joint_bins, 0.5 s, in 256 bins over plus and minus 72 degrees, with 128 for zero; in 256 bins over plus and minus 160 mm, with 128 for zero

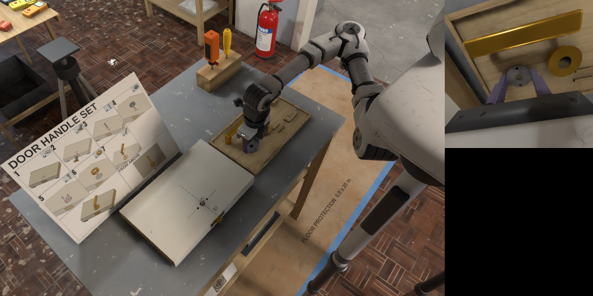R joints 43 97 -92 136 -86 84 83, 547 140 22, 0 0 -100, 16 -99 0, 48. Torso joints 607. Base. Camera 92 652 926, 45 -38 -81, -64 -77 0

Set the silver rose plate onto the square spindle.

126 131 136 127 136 131 120 89 128 128 128 128
